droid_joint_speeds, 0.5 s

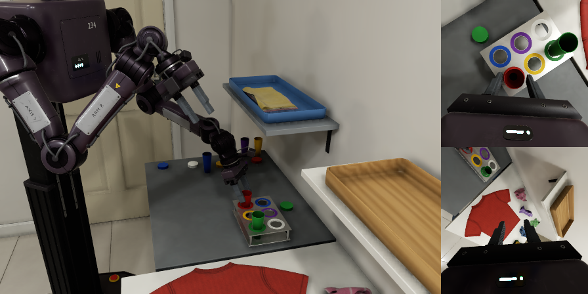R joints 27 3 -26 119 -2 -109 -64, 540 -75 487, 59 2 -81, 81 3 59, 40. L joints 10 16 -18 75 -18 -54 35, 566 208 92, 42 -1 -91, -4 -100 0, 52. Torso joints 930. Base. Camera 917 -860 797, -35 84 -42, 92 38 -1

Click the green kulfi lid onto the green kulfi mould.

[0.00, 0.00, 0.00, 0.00, 0.00, 0.00, 0.00, 0.63, -0.11, 0.01, 0.10, 0.28, -0.11, -0.17, 0.05, 0.53, 0.000, 0.000, 0.000, 0.000]
